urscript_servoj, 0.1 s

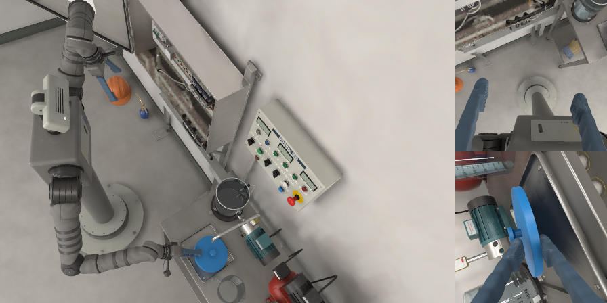R joints -14 38 16 112 -162 51 -93, 546 -504 859, 86 -8 -50, -50 5 -87, 21. L joints 157 29 -85 98 -94 140 -162, 270 94 1436, 31 0 -95, -14 -99 -4, 124. Camera 393 -787 2525, 22 43 -88, 97 -19 15
servoj([-0.2436, 0.6625, 0.2751, 1.9546, -2.8205, 0.8819, -1.6159]) # right
rq_move(212) # right
servoj([2.7484, 0.5122, -1.4799, 1.7182, -1.6444, 2.4448, -2.8349]) # left
rq_move(0) # left

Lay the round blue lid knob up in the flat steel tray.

servoj([-0.2168, 0.7069, 0.2475, 1.9505, -2.8352, 0.9691, -1.6072]) # right
rq_move(193) # right
